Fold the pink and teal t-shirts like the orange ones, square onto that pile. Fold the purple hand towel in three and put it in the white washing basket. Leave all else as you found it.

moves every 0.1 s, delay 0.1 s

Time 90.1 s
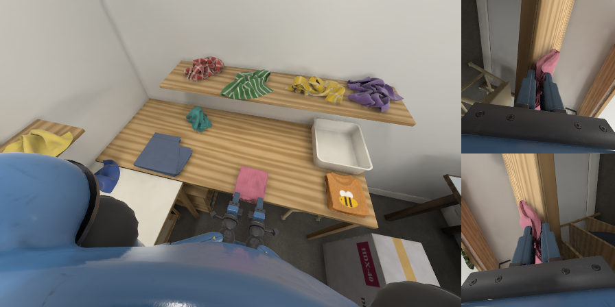C555 R537703317525531592492595470016e572649210 L508703325525531592508405530014e425649249

hold
R499500500500500500497 L500499500500500500497
hold
R500500500500500500497 L500500500500500500497
hold
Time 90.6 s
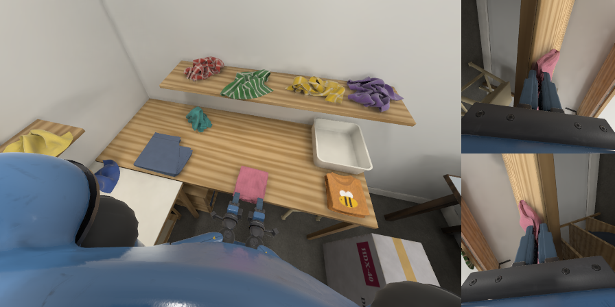C555 R537703317525531592492595470009e571649211 L508703325525531592508405530008e425649249

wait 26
R500498500 L500498500
R501491501497500501500 L501491502497499501500
R501483502493500501500 L501483503493499501500
R501478503492500501500 L501478503492500502500
R501478504492500502500 L501478503493500502500
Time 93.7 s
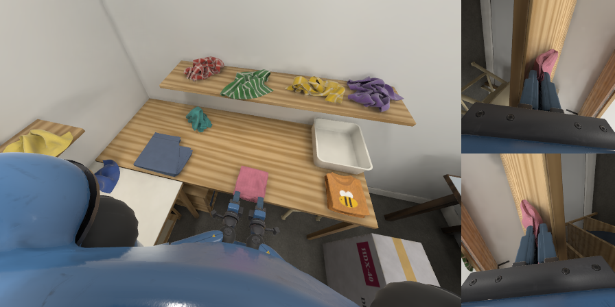C555 R538699318524536590491593465009e572649209 L508699326523536590509407535008e424649248

R501478505492500502500 L501478504493500502500
R501478505492500502500 L501478505492500502500
R501478505492500502500 L502478506492500502500
R502477506492500502500 L502477507493499502500
R502477508492500502500 L502477508493499502500
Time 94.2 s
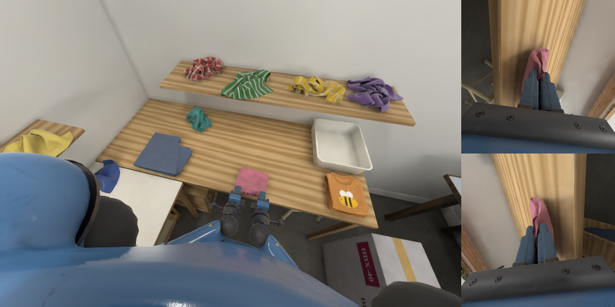C555 R538687320522550583487586451009e570648206 L509687328522550584513414549008e424649245

R502477509493500502500 L502477508492500502500
R502477508493500502500 L502477508492500502500
R501477508492500502500 L502477507492500502500
R501478506492500501500 L502477506493500502500
R501478505493500501500 L501478505493500502500
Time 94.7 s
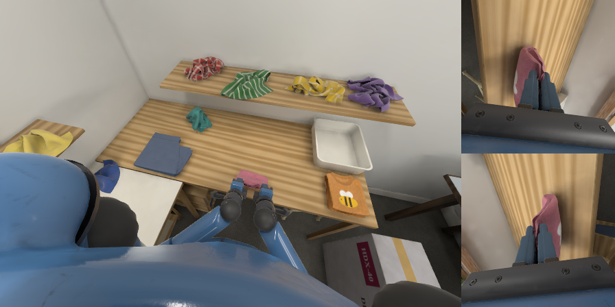C555 R539673325520564574484577438009e562651212 L510673333519564574516423562008e434651247

R501478503494500502500 L500479504493500502500
R501479502494500502500 L500479502495500501500
R500480502495500501500 L501479501495500501500
R500480502495500501500 L500480502495500501500
R500479501495500501500 L500480502495500501500
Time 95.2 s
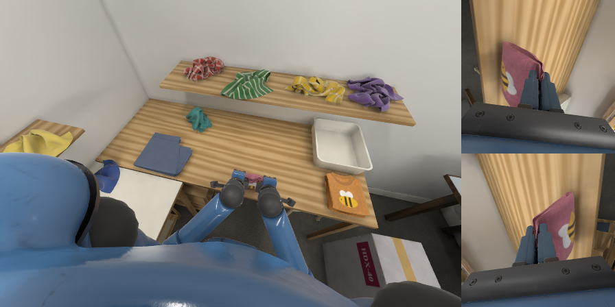C555 R540662326518572567482570431009e558652220 L510662334518572567518430569008e441653251

R501480501495501501500 L500480501495499502500
R501481501495501501500 L500480501495499502500
R500481501495500501500 L501480501495500501500
R500480501495500501500 L501481501495500501500
R500482500495500501500 L500482501496500501500
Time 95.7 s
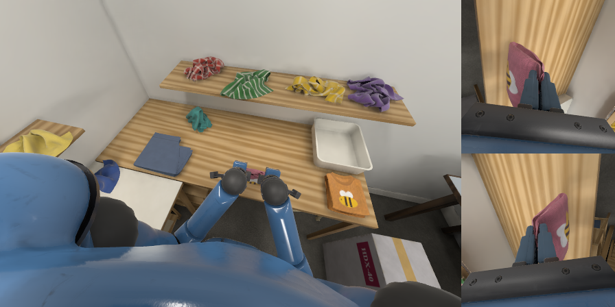C555 R540650327516579560480562424009e552653234 L511650335516579560520438576008e454653261

R500489500497500501500 L500489500
hold
hold
hold
L500500500499500500500
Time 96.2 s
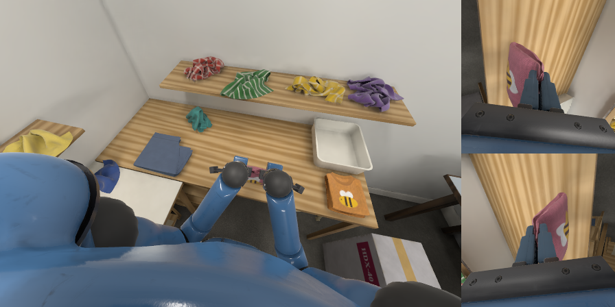C555 R540646327515581557480559422009e551653238 L511646335515580558520441578008e456653263

hold
hold
hold
hold
hold
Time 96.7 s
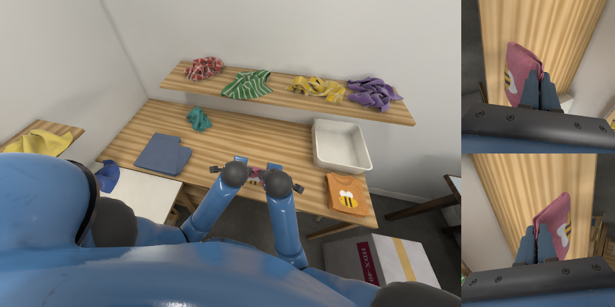C555 R540646327515581557480559422009e551653238 L511647335515581557520441578008e457653263

hold
B501496500
B503488500
B505477500
B507468500
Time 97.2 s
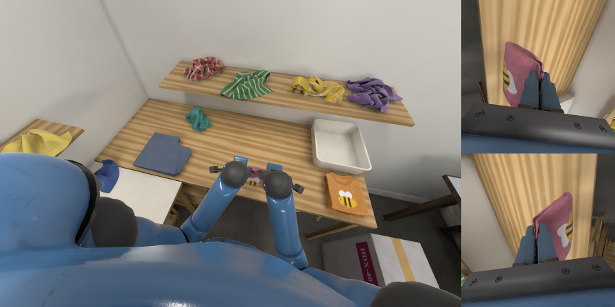C555 R541646327516581557480559422009e554653238 L511646335516581557520441578008e460653263

B508459500
B510452500
B511446500
B512442500
B513439500
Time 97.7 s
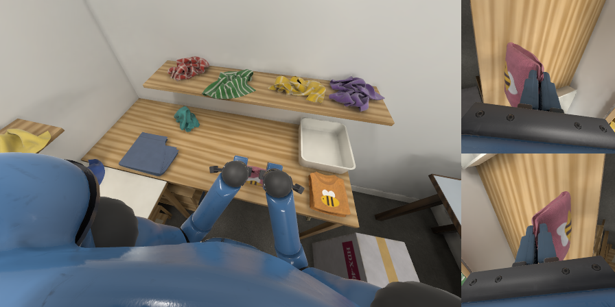C555 R540646327515581557480559422009e551653238 L511646335515581557520441578008e457653263

B514436499
B514435499
B514435500
B513437500
B512441500
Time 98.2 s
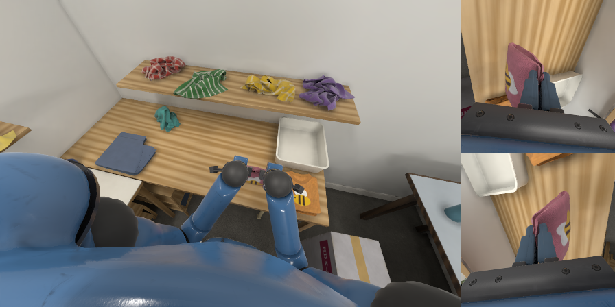C555 R540646327515581557480559422009e554653238 L511647335515581557520441578008e460653263

B511446500
B511451500
B509458500
L498500500 B507466500
B505475500
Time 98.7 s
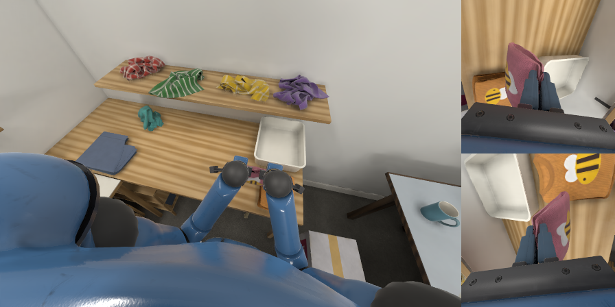C555 R539647327515581557479559422009e551653238 L510647335515581557520441578008e457653263

B504484500
hold
hold
hold
hold
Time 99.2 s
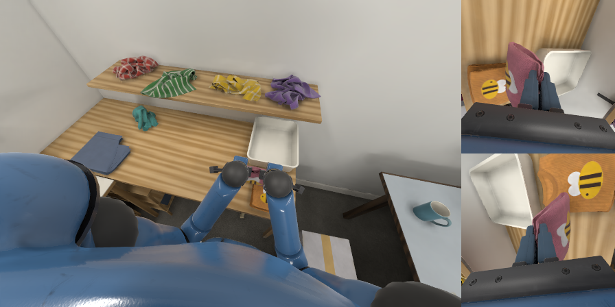C555 R540647327515581557480559422009e550653238 L510647335515581557520441578008e456653263

hold
hold
hold
hold
hold
